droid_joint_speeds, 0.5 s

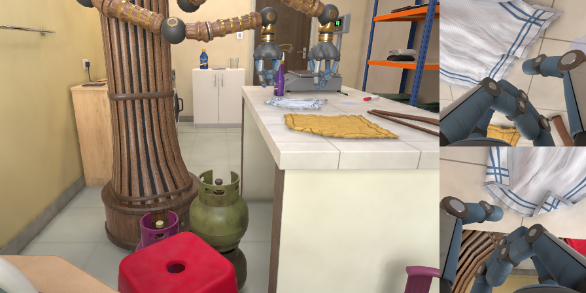R joints -43 64 -44 50 37 -101 138, 516 459 919, 5 1 -100, 46 -89 1, 45, tips 0 -32 175, -26 0 110, 0 32 178, 17 0 142. L joints -3 96 112 79 -100 -69 -136, 685 621 918, 0 0 -100, -46 89 -1, 44, tips 0 32 175, -26 0 110, 0 -32 179, 17 0 142. Torso joints 337. Camera 1688 -356 1072, -86 41 -31, 44 90 0

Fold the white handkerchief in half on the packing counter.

[0.01, -0.01, 0.02, 0.03, 0.00, -0.01, 0.05, 0.77, 0.000, 0.000, 0.000, 0.000, 0.000, 0.000, 0.000, 0.000, 0.000, 0.000, 0.000, 0.000, 0.01, 0.01, -0.01, 0.00, -0.01, -0.01, -0.05, 0.77, 0.000, 0.000, 0.000, 0.000, 0.000, 0.000, 0.000, 0.000, 0.000, 0.000, 0.000, 0.000, 0.000]
